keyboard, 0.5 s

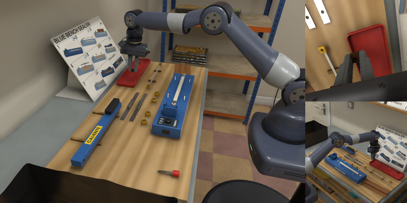R -81 451 977, -6 100 1, -97 -6 25, 15. Base. Camera 1408, 1 54 84, 100 -2 0

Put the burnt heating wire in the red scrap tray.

> a21 f5 s1 x8
